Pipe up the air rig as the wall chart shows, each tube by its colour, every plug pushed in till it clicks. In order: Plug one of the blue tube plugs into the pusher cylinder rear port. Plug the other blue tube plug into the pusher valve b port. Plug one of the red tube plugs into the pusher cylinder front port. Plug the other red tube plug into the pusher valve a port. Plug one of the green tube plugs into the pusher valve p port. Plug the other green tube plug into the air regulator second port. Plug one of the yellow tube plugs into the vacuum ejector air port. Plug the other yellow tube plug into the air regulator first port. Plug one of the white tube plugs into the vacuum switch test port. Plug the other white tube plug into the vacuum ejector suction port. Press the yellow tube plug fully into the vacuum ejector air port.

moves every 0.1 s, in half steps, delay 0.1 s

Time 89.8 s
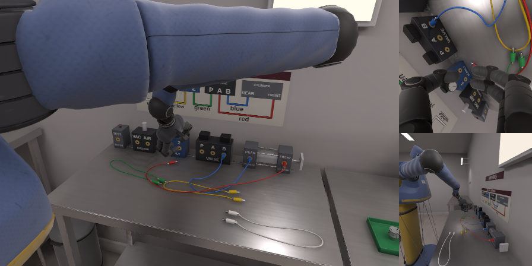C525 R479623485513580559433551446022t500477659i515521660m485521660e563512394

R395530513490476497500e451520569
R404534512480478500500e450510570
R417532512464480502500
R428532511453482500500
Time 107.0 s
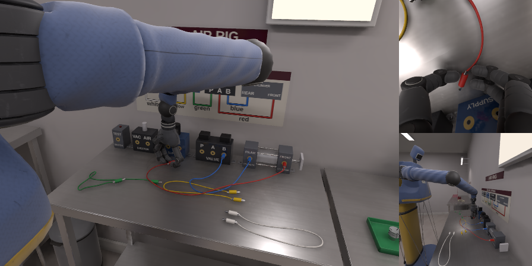C525 R470658505499600499427500569019t500478659i515520660m485520660e533532428

Rt500500499i500499500m500499500
Rt500502499i500498499m500498500
Rt500503498i500496498m500497499
hold
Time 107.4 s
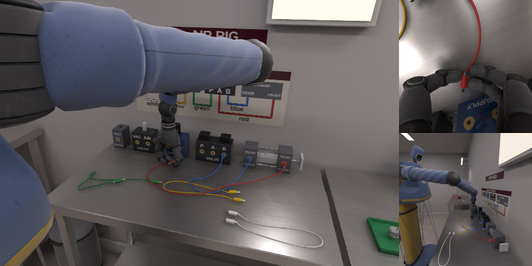C525 R470658505499600499427500569013t500481658i515517659m485517659e533532428

Rt500503499
Ri500498500m500498500
hold
Rt500502499i500498500m500497500
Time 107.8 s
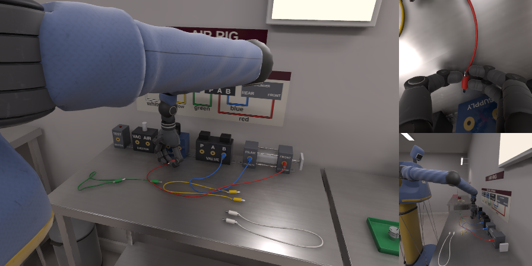C525 R470658505499600499427500569010t500483657i515515659m485516658e533532428

hold
hold
Rt500505498i500496499m500496499
hold
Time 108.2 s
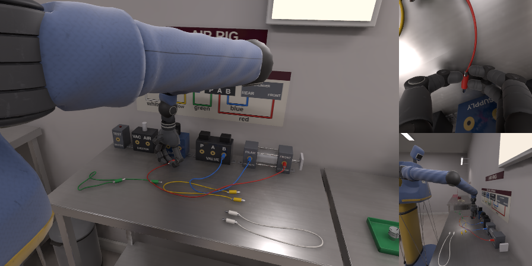C525 R470658505499600499427500569009t500483657i515515659m485515658e533532428

Ri500495499m500496499
Rt500505498m500495499
R498498497
R498494497
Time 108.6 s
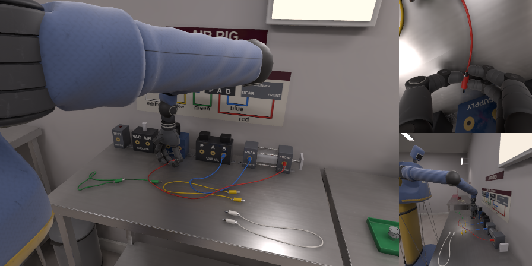C525 R470658505499600499428500569007t500485657i515514659m485515658e533532428

R499490498t500505498i500496498
R499484498i500495498m500494498
R499480498
R496478498t500505498
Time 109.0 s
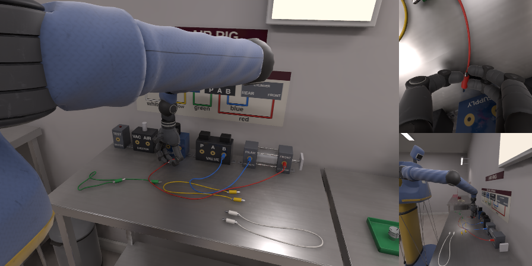C525 R471656505499600499428500569006t500485657i515513659m485515659e533531427

R496484498t500506498
hold
hold
hold
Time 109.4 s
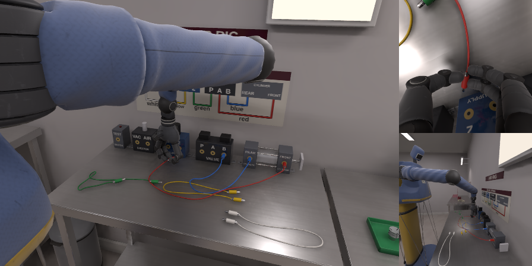C525 R470654505499600499428500569006t500485658i515513660m485515660e534529427

R498486497t500507497i500494497m500492497
R498470497t500508496i500493497e503484500
R496452495502500499500e508474497
R496438491504498499500t500508496m500491496e510452497
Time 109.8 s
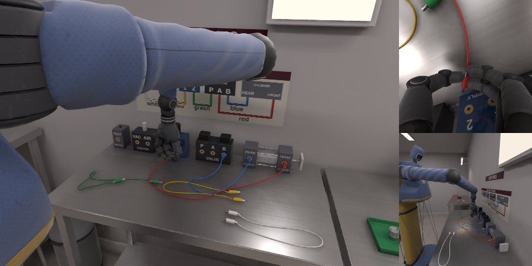C525 R470650505499600499428500569005t500486658i515513660m485514660e534528427

R494428482516494495500i500493496e525428484
R492424479528492491500
R492428473540490490500
R493432470547490490500
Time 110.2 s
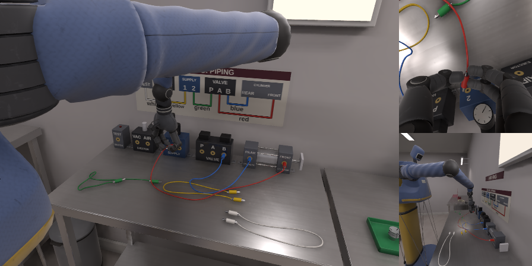C525 R469635502504599515424493565005t500486658i515512660m485514660e540515423

R495432466550488490500
R498432467549488489500
R506428461542486486500
R515426454532484483500
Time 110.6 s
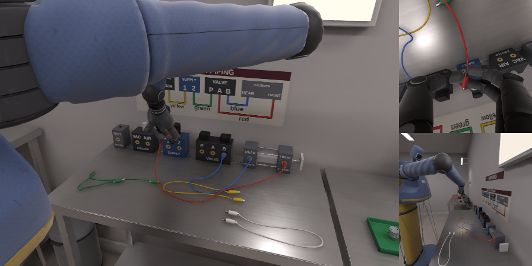C525 R469620495509586550418478552004t500486658i515512660m485514660e553510409

R544436452516484481500
R571456455502486479500
R586496465495486476500
R590530477492486476500e538512437
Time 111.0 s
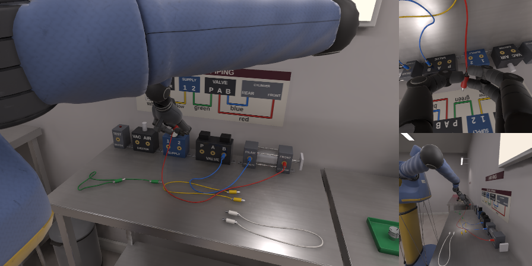C525 R481608486514579559410486540004t500486658i515512660m485514660e563506395

R582552489483486480500e525512459
R568558497471488484500e505506494
R551558502459492488500e481488534
R541556505450494490500e462478563
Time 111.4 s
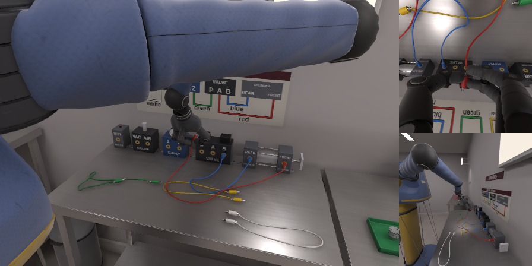C525 R499621483519586547405504531004t500486658i515512659m485514660e567508387

R534554509445496493500e453488575
R533554510446496495500e449504578
R531554514453496497500e446516578
R530556517460498497500e447528572
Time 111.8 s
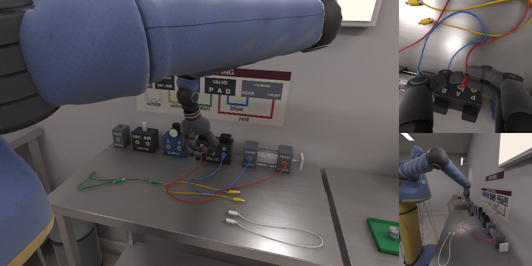C525 R507634485521597513404518522004t500486658i515512659m485514660e558505402

R528550524475498496500e457532557
R522542529489498498500e468526537
R515528526
R510514523500500497500
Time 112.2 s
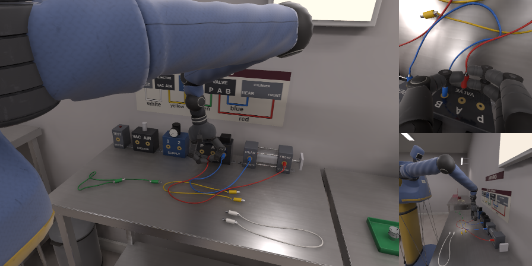C525 R514646490522598497404522517004t500486658i515512659m485514660e549510414

R506500518
R500504510
hold
hold
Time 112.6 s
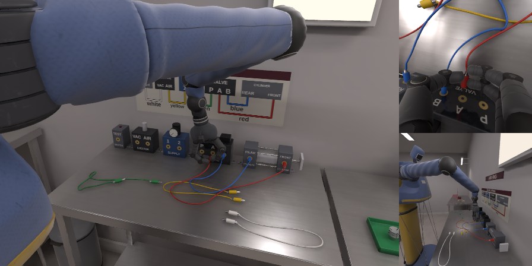C525 R515647494523597497404523518004t500486658i515512659m485514660e546512417

hold
hold
R497496500
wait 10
R498498501500498500500
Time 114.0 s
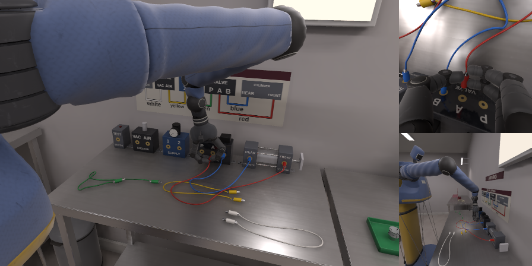C525 R515647494523597497404523518004t500486658i515512659m485514660e546512417

R500498510500494500500t500511493i500491495m500489494
R502498519502492499500t500512493i500490495m500488494
R503496518502494499500
R502496513
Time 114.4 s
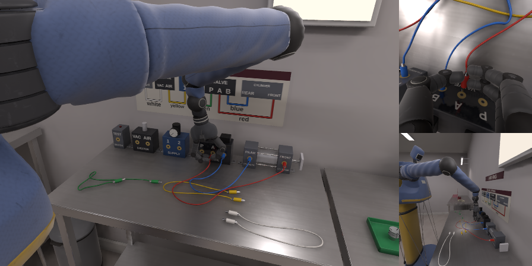C525 R515647497523597499404523514003t500486658i515512660m485513660e545512418

R502496509t500513493
R500498507
R502496506i500490494m500488494
R500496507
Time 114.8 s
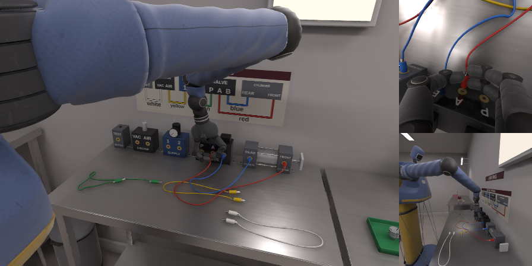C525 R516647500523597499404523513003t500487658i515512660m485514660e544512419

R500496507
R499496508
R500496510
R501498512
